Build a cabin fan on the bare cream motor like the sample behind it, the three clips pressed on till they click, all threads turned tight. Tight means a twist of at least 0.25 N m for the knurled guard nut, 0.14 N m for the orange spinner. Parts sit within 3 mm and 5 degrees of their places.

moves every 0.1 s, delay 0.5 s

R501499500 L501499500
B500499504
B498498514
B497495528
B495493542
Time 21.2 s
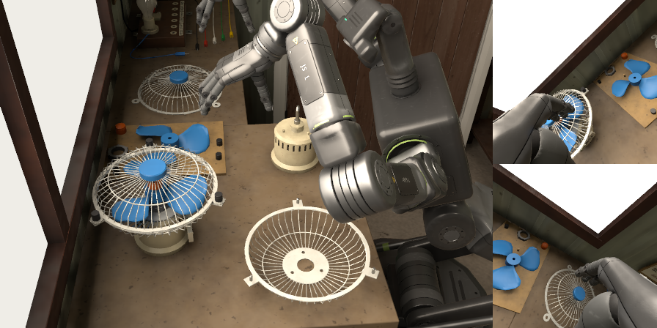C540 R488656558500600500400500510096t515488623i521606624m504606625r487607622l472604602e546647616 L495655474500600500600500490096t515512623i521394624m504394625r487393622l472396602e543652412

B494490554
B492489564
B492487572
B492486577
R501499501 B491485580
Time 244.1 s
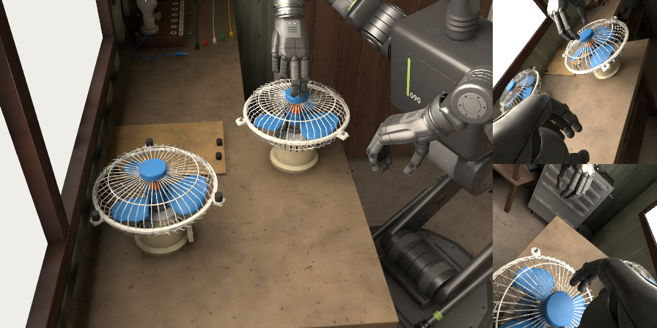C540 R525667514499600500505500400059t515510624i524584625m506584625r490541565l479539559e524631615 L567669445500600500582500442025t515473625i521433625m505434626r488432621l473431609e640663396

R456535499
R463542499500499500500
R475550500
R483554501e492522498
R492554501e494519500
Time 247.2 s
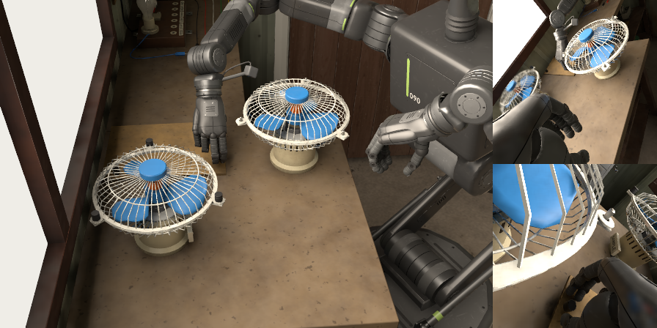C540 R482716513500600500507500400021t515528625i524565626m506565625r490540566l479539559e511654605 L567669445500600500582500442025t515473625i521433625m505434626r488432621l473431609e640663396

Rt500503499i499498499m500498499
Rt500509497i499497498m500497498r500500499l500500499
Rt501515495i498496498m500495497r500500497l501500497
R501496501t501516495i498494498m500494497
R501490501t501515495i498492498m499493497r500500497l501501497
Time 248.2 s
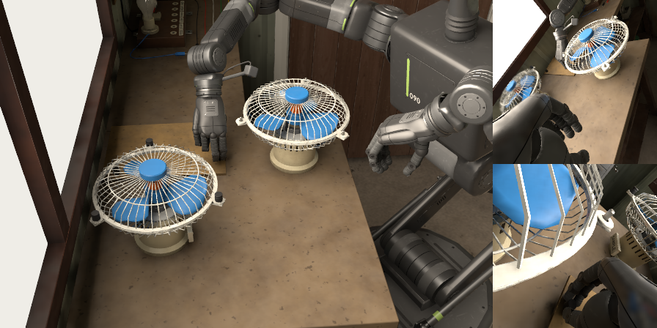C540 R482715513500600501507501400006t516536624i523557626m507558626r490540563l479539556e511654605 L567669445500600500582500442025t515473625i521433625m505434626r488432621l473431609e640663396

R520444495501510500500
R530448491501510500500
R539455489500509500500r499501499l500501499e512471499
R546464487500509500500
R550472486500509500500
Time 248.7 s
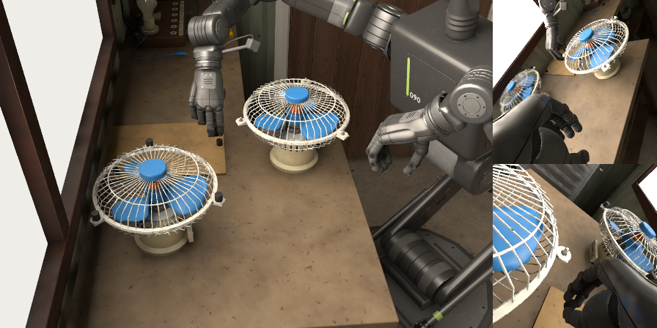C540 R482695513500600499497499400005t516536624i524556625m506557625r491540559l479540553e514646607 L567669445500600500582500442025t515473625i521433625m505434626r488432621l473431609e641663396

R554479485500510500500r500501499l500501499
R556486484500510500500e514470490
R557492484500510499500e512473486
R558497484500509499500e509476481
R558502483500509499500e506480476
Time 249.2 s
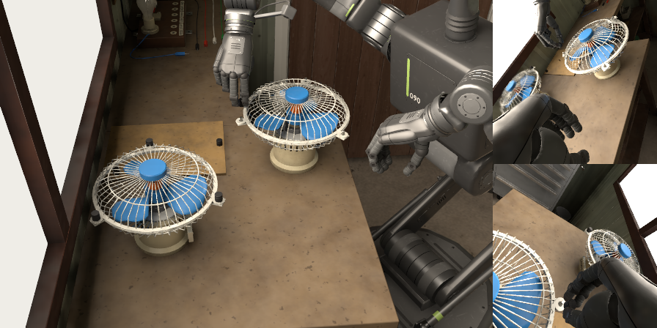C540 R499673508500600500481500402005t516536624i524556625m506557625r490542557l479541551e520632608 L567669445500600500582500442025t515473625i521433625m505434626r488432621l473431609e641663396

R557506483500510499500e504481470
R554511485500510499500e501486465
R549513487499509500500e505484464
R537515490499506500500
R520513495499503499500
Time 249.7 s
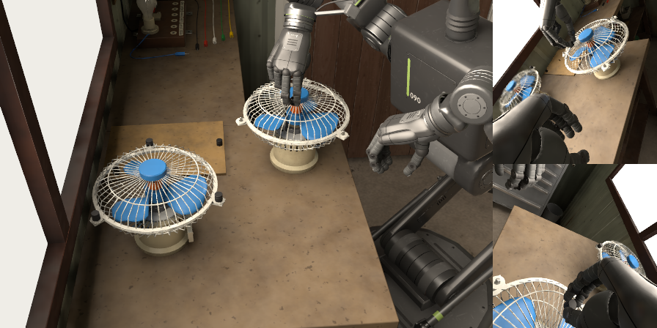C540 R527668500500600501465500406005t516536624i524556625m506557625r490542556l478541551e526619602 L567669445500600500582500442025t515473625i521433625m505434626r488432621l473431609e640663396

R507509500500502499500
hold
R500500502500500500500
hold
hold
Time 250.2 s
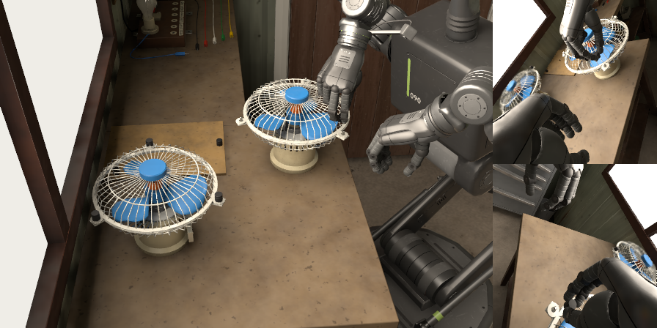C540 R550675492499600500452500412005t516536624i524556625m506557625r490542556l478541551e528610586 L567669445500600500582500442025t515473625i521433625m505434626r488432621l473431609e640663396

R501499501
R501502501
R501504501500500501500
R500505501
R500505502
R500505502
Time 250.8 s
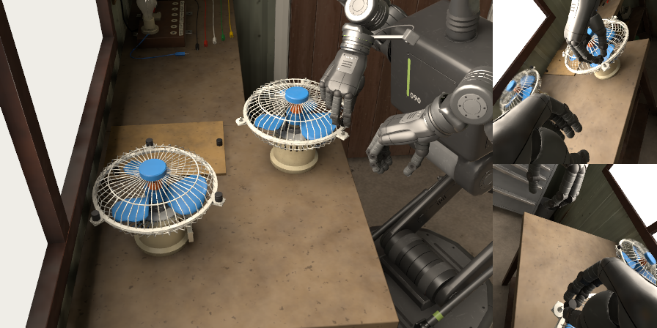C540 R551676492500600500452500412005t516536624i524556625m506557625r490542556l478541551e528610584 L567669445500600500582500442025t515473625i521433625m505434626r488432621l473431609e640663396

R500503502
R500502501
hold
R501502502
R501502502
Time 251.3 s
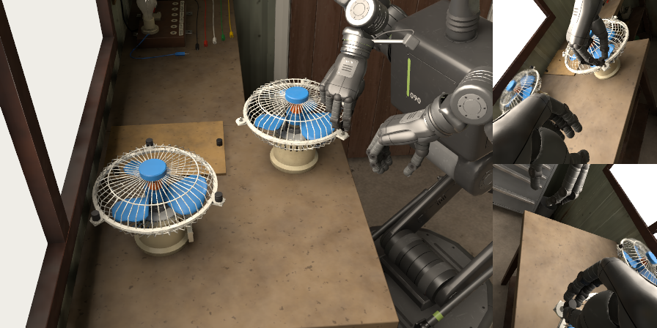C540 R551679492499600501452500412005t516536624i524556625m506557625r490542556l478541551e528610582 L567669445500600500582500442025t515473625i521433625m505434626r488432621l473431609e640663396

R501503502
R500503501499500501500
R500503501
hold
R500501501500500500500
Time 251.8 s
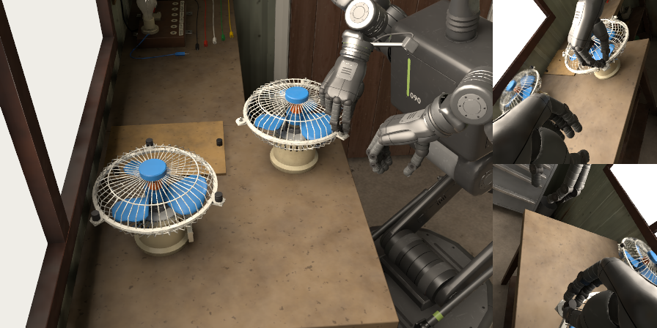C540 R551680492499600501452500412005t516536624i524556625m506557625r490542556l478541551e528610582 L567669445500600500582500442025t515473625i521433625m505434626r488432621l473431609e640663396

R500500501
hold
Rt500514495i498492497
hold
Rt500510497i498494498m500495498
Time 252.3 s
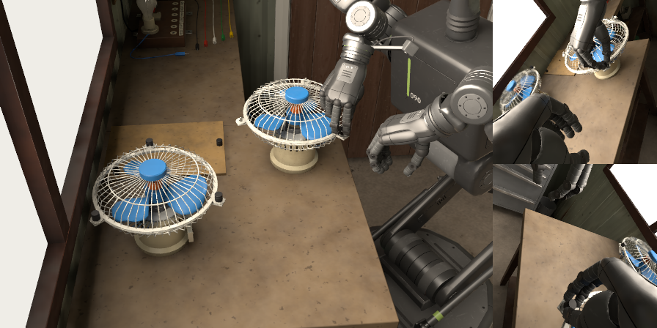C540 R551682492498600500452499412005t516536624i524556625m506557625r490542556l478541551e527611581 L567669445500600500582500442025t515473625i521433625m505434626r488432621l473431609e640663396

Rt500504499i499498499m500498499
Rt500499500i500501500m500501500
Rt500499500i500501500
Rt500499500i500502500m500502500
Rt500498500i500503500m500503500
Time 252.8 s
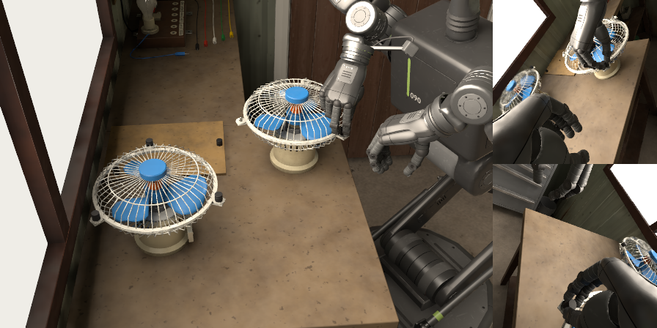C540 R551682492499600500452499412005t515536624i524556625m506557625r490542556l478541551e527611581 L567669445500600500582500442025t515473625i521433625m505434626r488432621l473431609e640663396

Rt500495500i500507500m500506500r500499501l500499501
Rt500492500i500509500m500508500r500497503l501497503
Rt500494500r500498506l500498505
hold
Rr500500503l500500503
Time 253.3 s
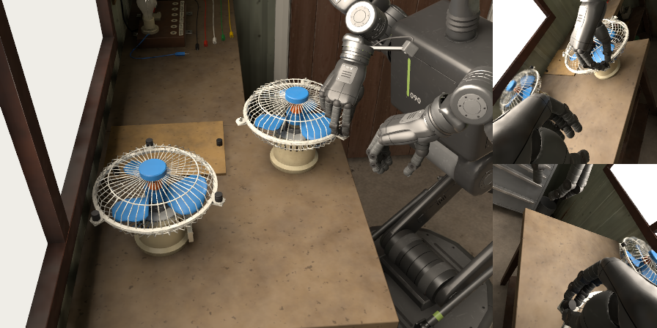C540 R551682492499600500452499412010t515533625i524558625m506559625r490542556l478541551e527611581 L567669445500600500582500442025t515473625i521433625m505434626r488432621l473431609e640663396

Rm501500500r500500502l500501503
R501497502r500500502
R501489502r500500502l501500502
R499479502r500500502e506495510
R490471506500499500500r500500502l501500501e504499520
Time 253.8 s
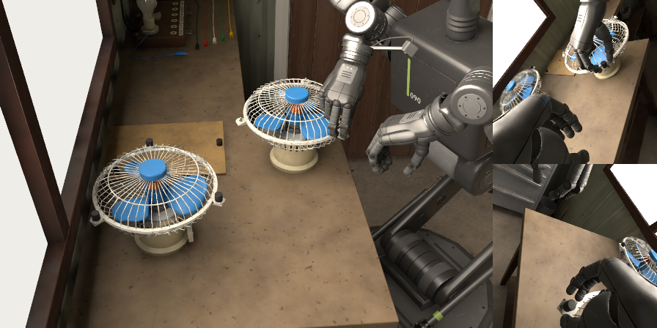C540 R551682492499600500452499412026t515526625i524568625m506567625r490540562l478539556e527611581 L567669445500600500582500442025t515473625i521433625m505434626r488432621l473431609e640663396

R479467512500498500500l500500501e499507529
R465469519500497500500e492517538
R455474524500497500500e490524540
R450484527500496499500e490528539
R449492527500496500500
R448499527500496500500
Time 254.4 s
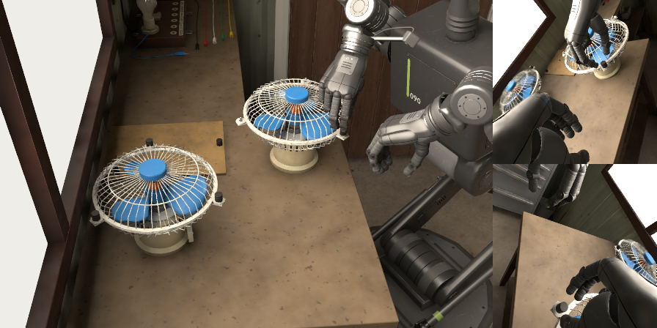C540 R550676493498600500452499412027t515526625i524568625m507567625r490540565l479539559e529610585 L568669445500600500582500442025t515473625i521433625m505434626r488432621l473431609e640663396

R448504527500496500500
R449510527500496500500
R450516526500496501500e498526521
R452522525500497501500
R455527524500497501500i499499500
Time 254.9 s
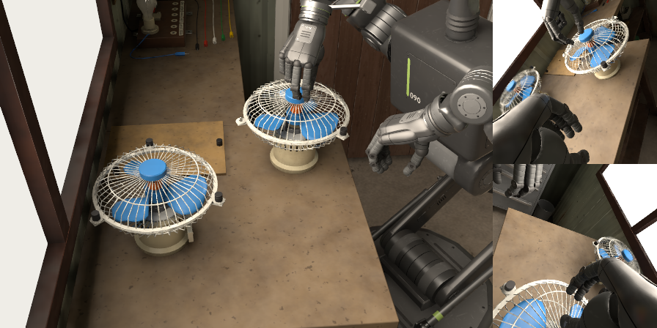C540 R528665504499600500457499410027t515526625i524568625m507567625r490540566l478539559e524621604 L567669445500600500582500442025t515473625i521433625m505434626r488432621l473431609e641663396

R458535522501496500500
R463540519501496500500
R470546516500496500500e498521508
R476550513500497501500e498519506
R484552509500497501500e497519504
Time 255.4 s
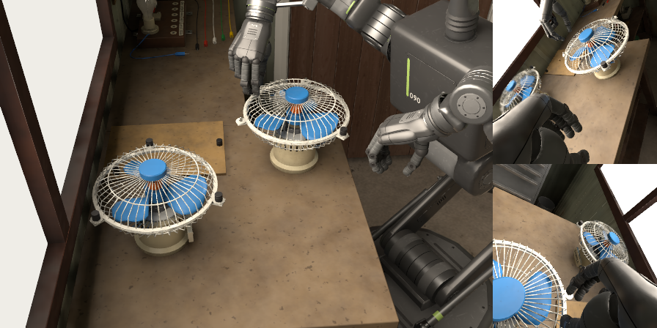C540 R502671516500600499463499407027t515526625i524568625m507567625r490540566l478539559e522636616 L567669445500600500582500442025t515473625i521433625m505434626r488432621l473431609e640663396

R491548505500497500500e496517501
R496536503e498512500
R499524502500499500500
R501510500
hold
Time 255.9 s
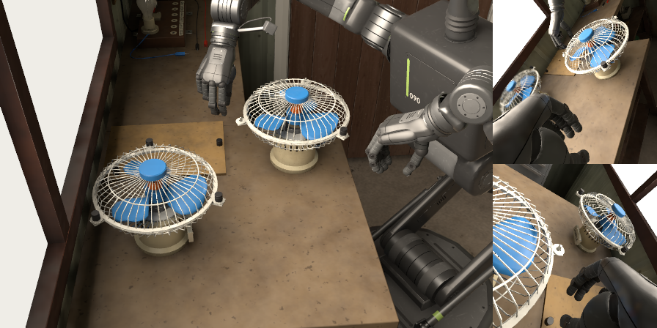C540 R484692526500600500469500405026t515526625i523567625m507567625r490540566l478539559e521648621 L567669445500600500582500442025t515473625i521433625m505434626r488432621l473431609e640663396

hold
hold
hold
hold
R501505500
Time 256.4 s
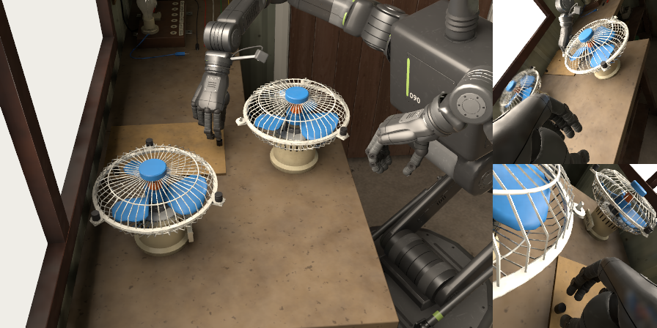C540 R482709527500600500472500404026t515526625i523567625m507567625r490540566l478539559e519654621 L567669445500600500582500442025t515473625i521433625m505434626r488432621l473431609e641663396

R501512500
R502516501
R502513500
R501508501
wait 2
R501499500
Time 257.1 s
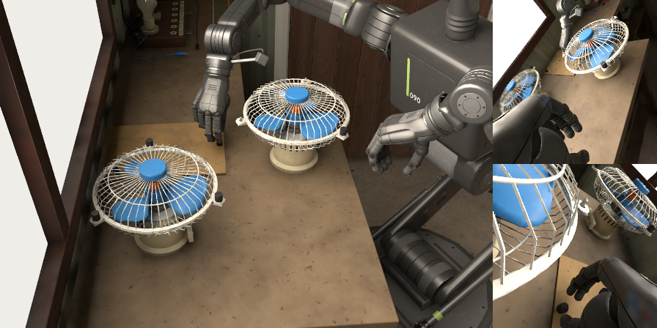C540 R482712527500600500472500404026t515526625i523567625m507567625r490540566l478539559e519654621 L567669445500600500582500442025t515473625i521433625m505434626r488432621l473431609e641663396

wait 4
R501499499
hold
R501499500
hold
hold
Rt500506500i500495500m500495500
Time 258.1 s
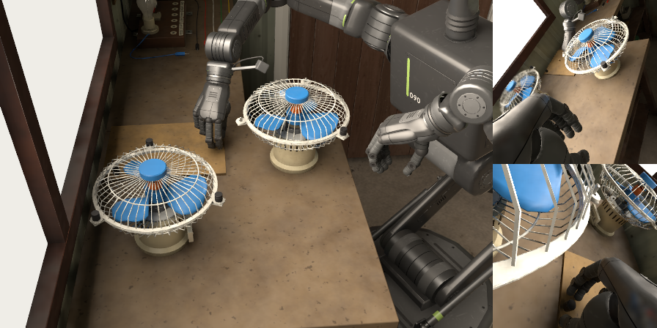C540 R482716527500600500472500404026t515526625i523567625m507567625r490540566l478539559e519656621 L567669445500600500582500442025t515473625i521433625m505434626r488432621l473431609e641663396

hold
Rt500506500i500495500m500495500
Rt500505500i500495500m500494500
Rt500505500i500495500m500495500
Rt500505500i500495500m500494500
Rt500501500i500494500m500499500
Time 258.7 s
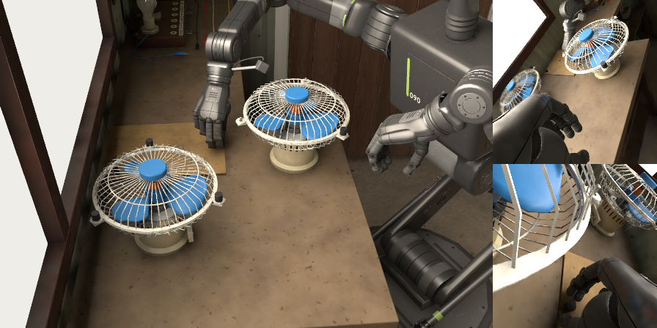C540 R482716527500600500472500404021t515528625i523565626m507565625r490540566l478539559e519656620 L567669445500600500582500442025t515473625i521433625m505434626r488432621l473431609e641663396

Rt500505498i500498499m499498498
Rt500511496i499497498m499496497r500501499l501500499
Rt501515495i499496498m499493497r500500497l501500497
R501496500t501511496m500495498
R501491500t501510497i499495498r500500497
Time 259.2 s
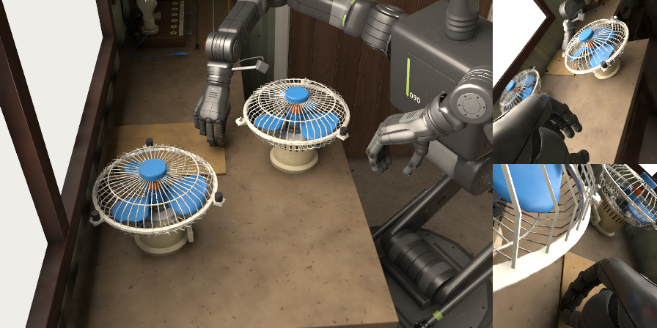C540 R482716527500600500472500404010t515534625i524558626m507558626r490540566l478539559e519656620 L567669445500600500582500442025t515473625i521433625m505434626r488432621l473431609e641663396

R501481500500495501500i499494498m500494498r500500497l500500498
R502469501500486500500l500500498
R505458502500477500500r500500497l500501498e498491495
R510450503499471500500t501511497r500500497l501501498e498489494
R515447505499468500500t502513496i498494498m500494497l500501498e498488492
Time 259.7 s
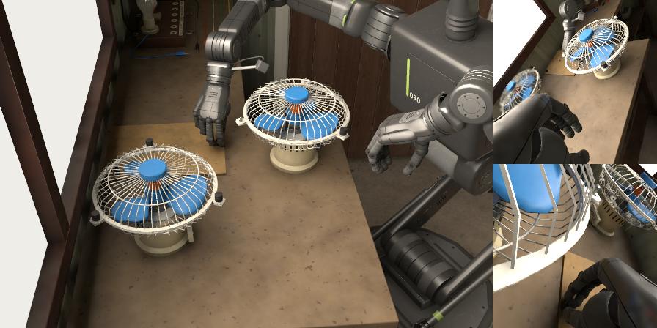C540 R482715527500600500472500404007t515536624i524558626m506558625r490540563l479539557e519656620 L567669445500600500582500442025t515473625i521433625m505434626r488432621l473431609e641663396

R521447508500467500500t502514495i498493497m500493496r500501498l500501498e497489491
R527451510501467500500l500501498e498489492
R533455513501468500500m499493497r499501499e499488493
R539461515500468499500r499501499l500501499e501490497
R544467516500468499500e502491499
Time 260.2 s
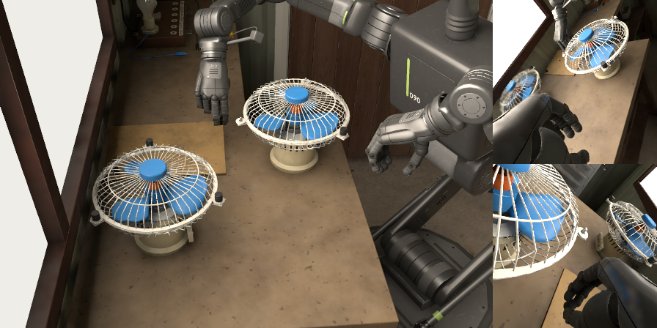C540 R484697527500600499504499400006t515536624i524557625m506558626r490540559l479540554e519653619 L567669445500600500582500442025t515473625i521433625m505434626r488432621l473431609e641663396

R548474518501467500500e501493498
R550482519501467500500r500501499e502494500
R552491520501468500500
R553498520501467499500
R549507519501469499500
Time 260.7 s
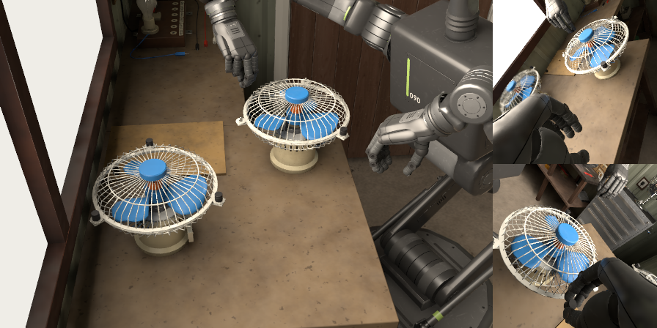C540 R500675533500600499557499418006t515536624i524557625m506557625r490541557l478542551e518647617 L567669445500600500582500442025t515473625i521433625m505434626r488432621l473431609e641663396

R541516516501473499500
R529519511501480500500e500504502
R515517506501489500500
R506511502
hold
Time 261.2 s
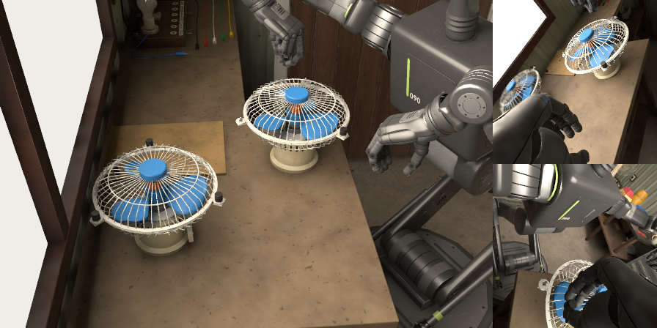C540 R525669542500600499592500462006t515536624i524557625m506557625r490542556l478542551e520645618 L567669445500600500582500442025t515473625i521433625m505434626r488432621l473431609e640663396

hold
hold
hold
R501501501499500500500
R501503501
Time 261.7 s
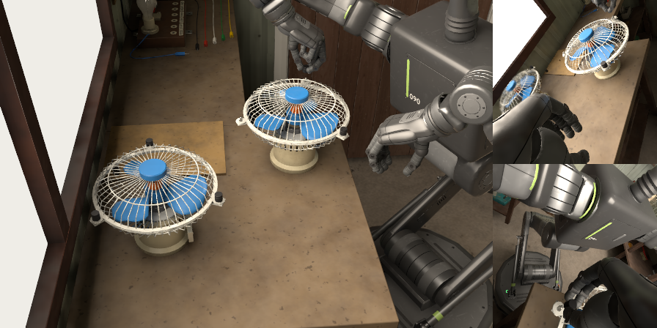C540 R534676546500600500599500485006t515536624i524557625m506557625r490542556l478542551e520647619 L567669445500600500582500442025t515473625i521433625m505434626r488432621l473431609e640663396

R501505501499500500500
R501505501499500500500
R501505501498500499500t501513496r500501500
R501504501
R501503501
R501502501
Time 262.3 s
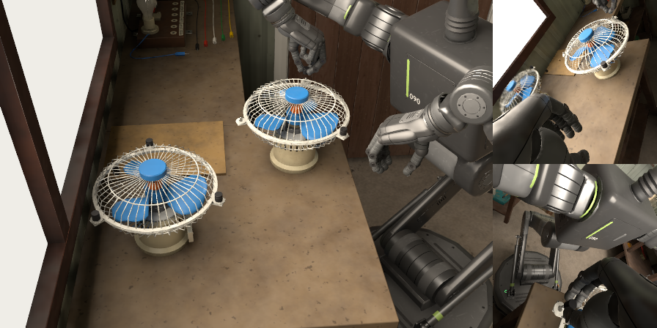C540 R535677546500600499599500485006t515536624i524557625m506557625r490542556l478542551e520648619 L567669445500600500582500442025t515473625i521433625m505434626r488432621l473431609e640663396

R501501500
R501502500
R501502501
R501503501
R501503501
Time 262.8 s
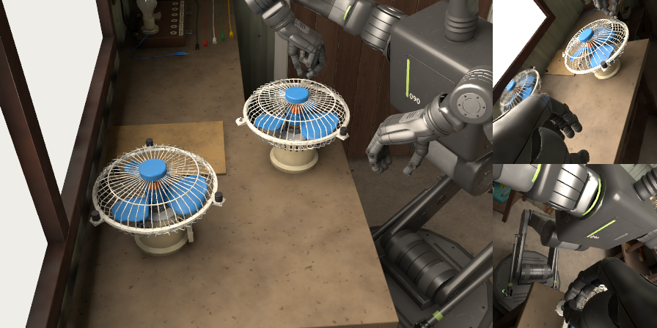C540 R535680546501600497599499485006t515536624i524557625m506557625r490543556l478542551e520650620 L567669445500600500582500442025t515473625i521433625m505434626r488432621l473431609e640663396

R501503500
R501502501
hold
hold
Rt500513496
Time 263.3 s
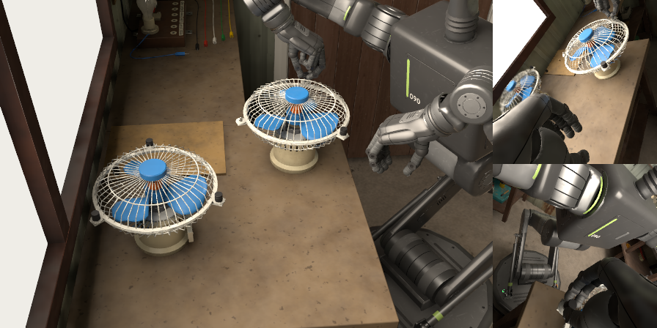C540 R535681546501600497599498485006t515536624i524557625m506557625r490543556l478542551e520650621 L567669445500600500582500442025t515473625i521433625m505434626r488432621l473431609e640663396

Rt500506498i499497499m500497499
Rt501500500i500501500m500501500
Rt500499500
Rt500498500i500502500m500502500
Rt500498500i500502500m500502500
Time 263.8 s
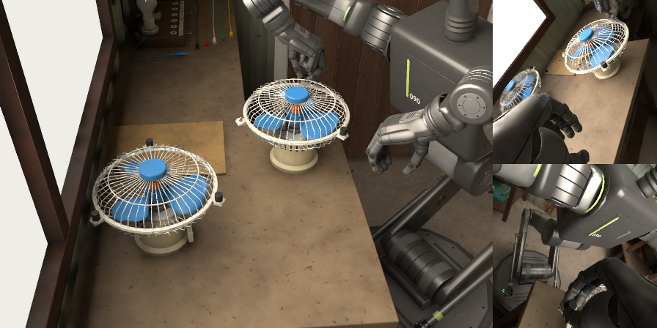C540 R535682546501600497599498485006t515536624i524557625m506557625r490543556l478542551e520651621 L567669445500600500582500442025t515473625i521433625m505434626r488432621l473431609e640663396

Rt500497500i500503500m500503500
Rt500494500i500506500m500507500r500498504l500500502
Rr500499503l501498505
Rm501504500r500497504l500499503
Rr500499505l501498505
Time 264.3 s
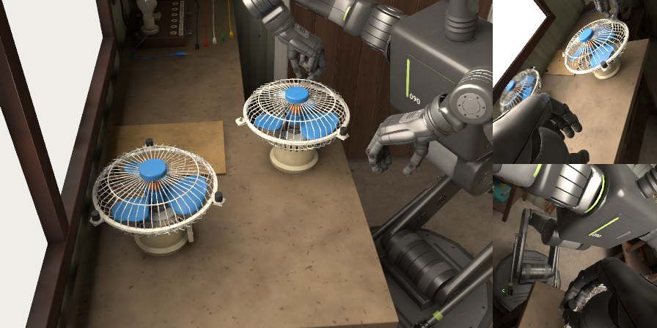C540 R535682546501600497599498485010t515534624i524559625m506559625r490543556l478542551e520651621 L567669445500600500582500442025t515473625i521433625m505434626r488432621l473431609e640663396

R501493500
R501484500r500500504
R503473501500506500500l500500502
R506467502501515500500r500500502e509488509
R501468501501522500500l500500501
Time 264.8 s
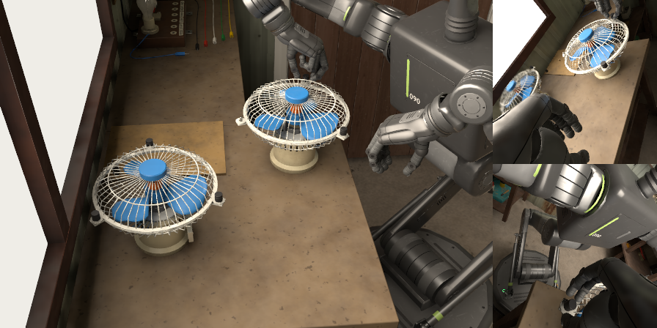C540 R535682546501600497599498485023t515528624i524566625m506566625r490540560l478541555e520651621 L567669445500600500582500442025t515473625i521433625m505434626r488432621l473431609e640663396

R490474496501525499500
R475484490502528498500
R463494484502532498500
R456502482502536499500
R455508481501537499500e501501502
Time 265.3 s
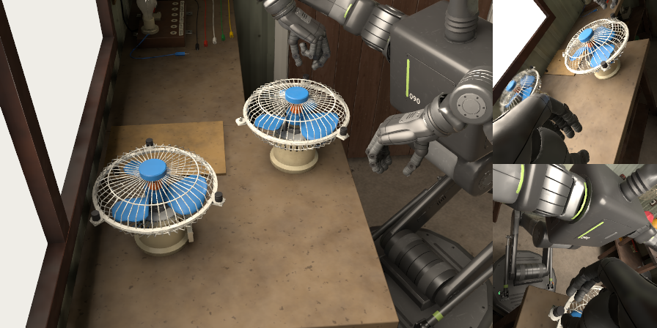C540 R536672546501600498596499472023t515528624i524566625m507566625r490540565l479540559e521648621 L567669445500600500582500442025t515473625i521433625m505434626r488432621l473431609e640663396

R455512482501537499500e501499501
R455513482500537499500
R456515482500537498500
R456516482500537498500
R457517482500537499500
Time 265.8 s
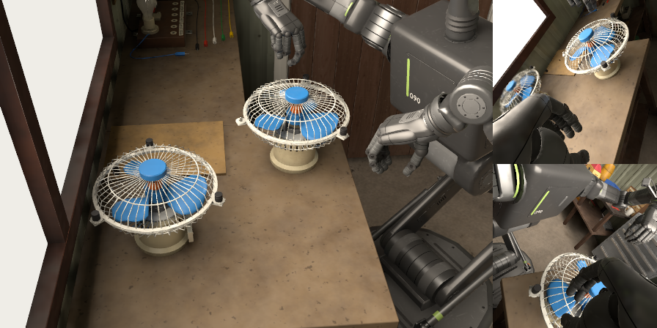C540 R520667540503600500568498427023t515528624i524566625m507566625r490540566l479540559e523647623 L567669445500600500582500442025t515473625i521433625m505434626r488432621l473431609e640663396

R458518482500537499500e497496494
R458518482499537499500e497494493
R458518483499537499500e495493489
R458520483499537499500e493493485
R458520482498537499500e491491480
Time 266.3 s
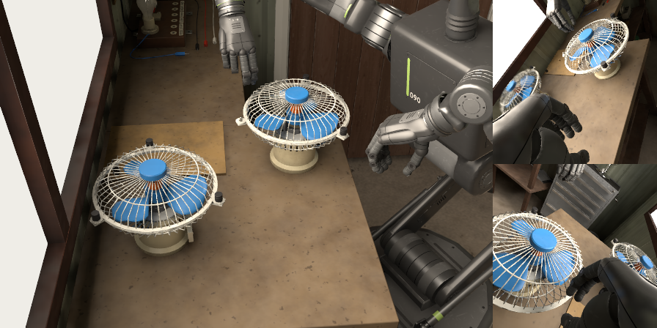C540 R498675531507600498510497401023t515528624i524566625m507566625r490540566l479540559e522647622 L567669445500600500582500442025t515473625i521433625m505434626r488432621l473431609e641663396

R458520482498537500500e490491477
R459520483498537500500e489490472
R459521483498537500500e488488465
R460521482498537500500
R459521482498538500500
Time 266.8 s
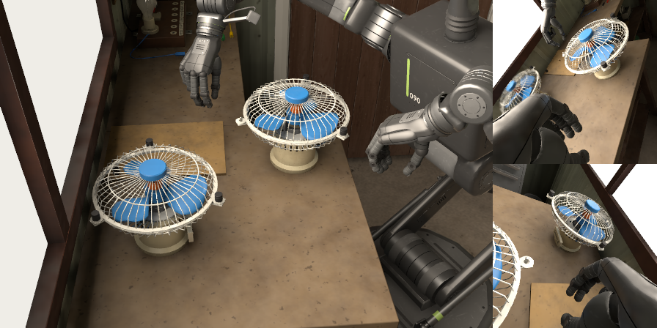C540 R476684522508599492449498414023t515528624i524566625m507566625r490540566l479540559e520645617 L567669445500600500582500442025t515473625i521433625m505434626r488432621l473431609e640663396

R459522482498538501500
R460522483498537501500
R462522483498536501500e490508437
R467519485498532501500
R475514488499524502500
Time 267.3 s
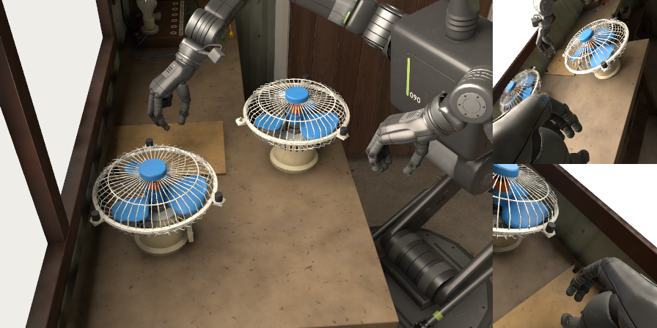C540 R455694513502599485408497462023t515528624i524566625m507566625r490540566l479540559e514640602 L567669445500600500582500442025t515473625i521433625m505434626r488432621l473431609e641663396

R485509493500515501500
R494504498500507501500
hold
hold
hold
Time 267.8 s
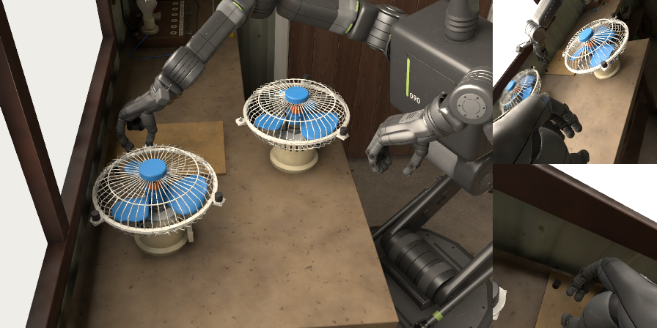C540 R435705505492598483402496520023t515528624i524566625m507566625r490540566l479540559e508642575 L567669445500600500582500442025t515473625i521433625m505434626r488432621l473431609e641663396

hold
hold
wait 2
R490503498500508500500
R480507494499515500500
R477514490499518501500
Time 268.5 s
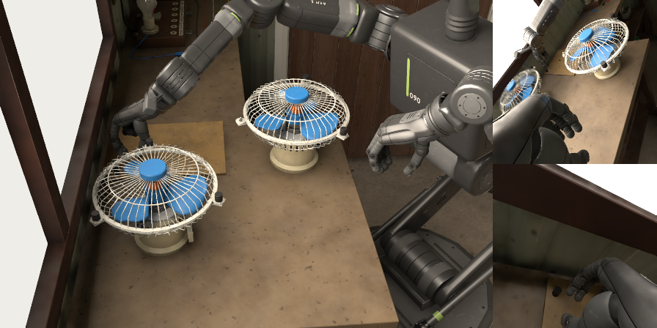C540 R432707504490598484405495529023t515528624i524566625m507566625r490540566l479540559e508645567 L567669445500600500582500442025t515473625i521433625m505434626r488432621l473431609e641663396

R481516492499516501500
R491517496500510501500
R497515500
R500509502
hold
hold
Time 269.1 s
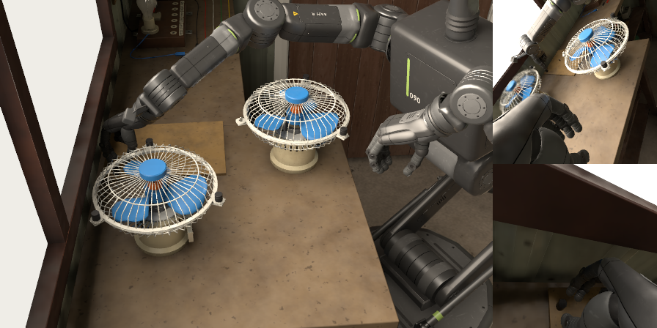C540 R425711501487598485412495547023t515528624i524566625m507566625r490540566l479540559e509652556 L567669445500600500582500442025t515473625i521433625m505434626r488432621l473431609e641663396

hold
Rt500505500i500496500m500495500
hold
Rt500505500i500495500m500495500
Rt500505500i500495500m500495500
Rt500504500i500495500m500495500
Rt500505500i500495500m500495500
